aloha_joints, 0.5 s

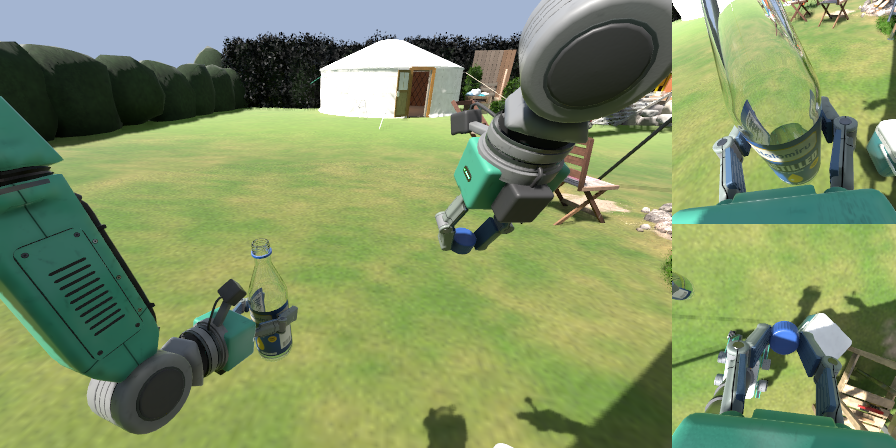R joints 162 24 44 121 -57 -54 68, 435 -162 390, 41 0 -91, 0 -100 0, 31. L joints 131 3 18 136 -13 71 -17, 498 110 214, 84 -46 -30, -48 -88 0, 64. Torso joints 305. Base. Head 0 27. Camera 136 1 567, 89 0 -46, 0 -100 0
[2.295, 0.059, 0.317, 2.377, -0.228, 1.246, -0.291, 0.55, 2.825, 0.416, 0.769, 2.110, -1.002, -0.945, 1.186, 0.27, 0.305, 0.000, 0.000, 0.000, -0.001, 0.475]

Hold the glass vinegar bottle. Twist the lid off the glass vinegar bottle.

[2.298, 0.059, 0.317, 2.382, -0.227, 1.248, -0.292, 0.47, 2.828, 0.416, 0.770, 2.113, -1.002, -0.945, 1.189, 0.18, 0.305, 0.039, 0.009, -0.019, -0.002, 0.475]
